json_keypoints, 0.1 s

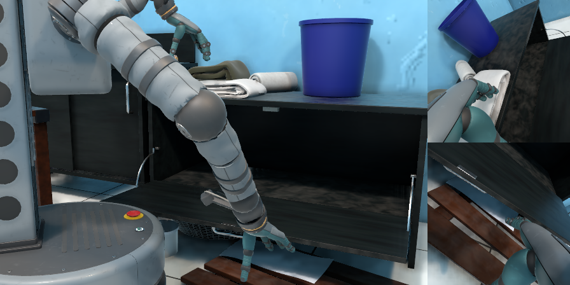R 417 -129 129, -4 -1 -100, 81 59 -3, 96, tips 15 -12 123, 26 134 107, 4 153 102, -18 145 98, -37 121 89. L 394 352 605, 0 0 -100, -100 0 0, 96, tips 15 12 123, 21 -106 124, 4 -106 125, -13 -107 122, -28 -104 102. Camera 27 -960 602, 32 93 -19, 95 -32 0
{"right": {"points": [421.6, -127.6, 249.4, 370.3, -162.7, 131.5, 463.9, -94.4, 127.4], "thumb": [15.1, -12.2, 123.0], "index": [25.5, 134.4, 106.9], "middle": [4.4, 153.4, 101.6], "ring": [-17.6, 144.9, 97.6], "little": [-37.0, 120.6, 88.6]}, "left": {"points": [394.4, 352.6, 725.0, 336.2, 352.4, 605.1, 452.2, 352.5, 604.9], "thumb": [15.0, 12.0, 123.1], "index": [21.1, -105.6, 124.2], "middle": [4.0, -106.2, 125.3], "ring": [-12.6, -106.9, 121.5], "little": [-28.1, -104.4, 102.2]}}

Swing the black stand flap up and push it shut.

{"right": {"points": [437.4, -111.7, 226.0, 386.6, -146.8, 107.8, 480.5, -78.8, 104.2], "thumb": [14.9, -12.0, 123.1], "index": [26.5, 138.4, 102.9], "ring": [-17.2, 144.9, 97.5], "little": [-37.8, 122.9, 85.6]}, "left": {"points": [394.3, 352.6, 724.9, 336.2, 352.4, 604.9, 452.2, 352.6, 604.8]}}
